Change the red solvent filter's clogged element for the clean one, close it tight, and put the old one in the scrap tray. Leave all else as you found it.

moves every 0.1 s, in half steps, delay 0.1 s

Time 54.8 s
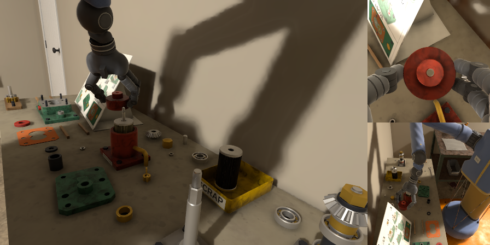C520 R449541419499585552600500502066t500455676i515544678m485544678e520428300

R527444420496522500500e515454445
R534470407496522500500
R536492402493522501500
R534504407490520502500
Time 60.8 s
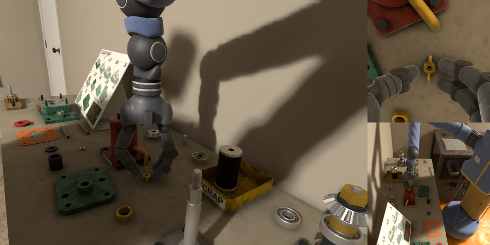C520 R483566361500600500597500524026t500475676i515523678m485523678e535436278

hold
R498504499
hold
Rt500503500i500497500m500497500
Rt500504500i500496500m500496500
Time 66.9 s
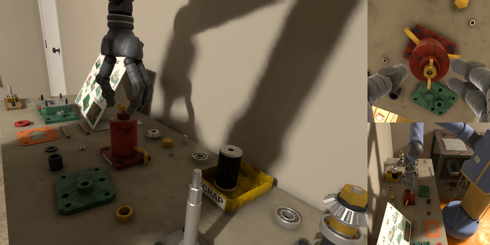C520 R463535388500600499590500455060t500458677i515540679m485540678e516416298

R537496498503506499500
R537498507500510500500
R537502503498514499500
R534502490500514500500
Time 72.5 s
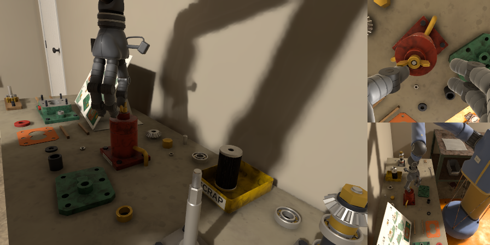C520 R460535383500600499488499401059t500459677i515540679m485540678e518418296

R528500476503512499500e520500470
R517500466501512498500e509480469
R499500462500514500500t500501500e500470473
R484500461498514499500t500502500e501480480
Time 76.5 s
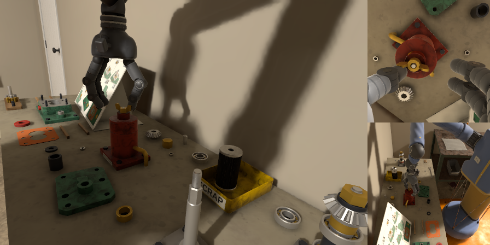C520 R458535391500600500401500515061t500457677i515540679m485540678e513416301

R496498495500490500500e501504503
R495498493
hold
hold
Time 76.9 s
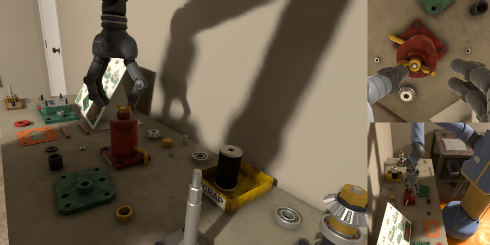C520 R458535390499600501401499516059t500459676i515540679m485540678e513415301

hold
hold
R498484504
R501466507501500498500
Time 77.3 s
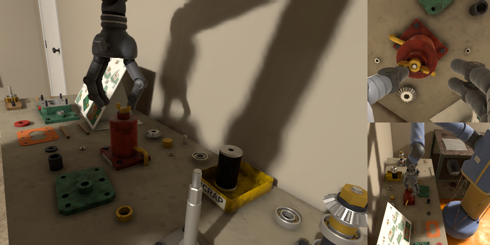C520 R458535390500600501401499517059t500459676i515540679m485540678e513415301

R500446500506494496500t500501500
R500440487513488493500t500498501
R499442475517482488500e510458449
R498450472521480486500t500498500e512460446
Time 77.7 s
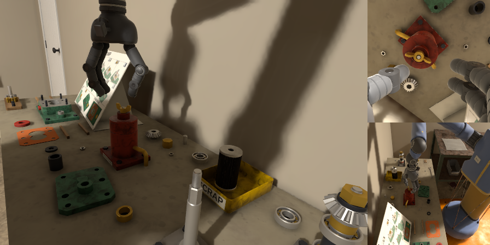C520 R459526391501600504401501514058t500460676i515540679m485540678e513410297

R498454474522478487500e516468443
R498456474522478487500
R500458473520478488500
R499458470520478488500
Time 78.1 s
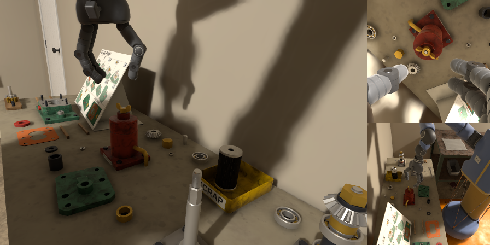C520 R459515386509598520400509500060t500458677i515540679m485540678e516402284

R498460472521478486500
R499460475520480488500
R499468479516484490500e518492446
R499476484513488493500e516494456
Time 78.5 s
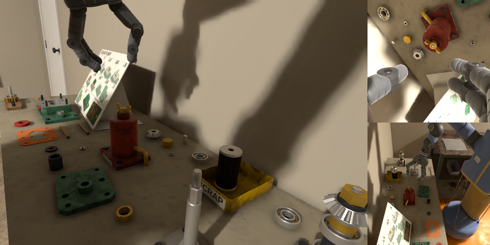C520 R459506380514592537403520486060t500458676i515540679m485540678e520399272

R497488492506494496500
hold
hold
hold
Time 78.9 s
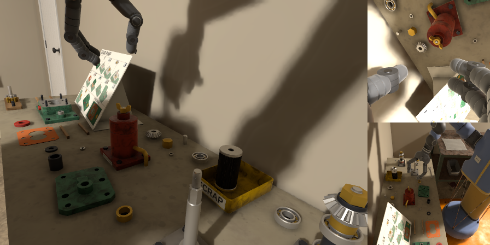C520 R460502378514588545405525480060t500458676i515540679m485540678e522398267

hold
hold
hold
hold
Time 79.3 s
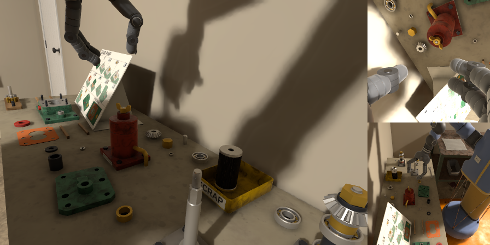C520 R460502378514588545405525481060t500458676i515540679m485540678e522398267

hold
hold
hold
hold
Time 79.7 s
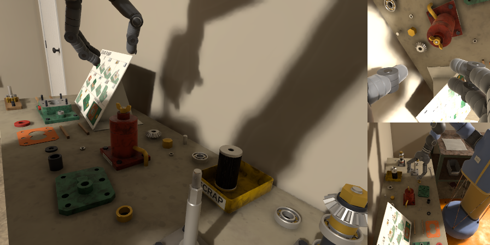C520 R460502378514588545405525481060t500458676i515540679m485540678e522398267

done
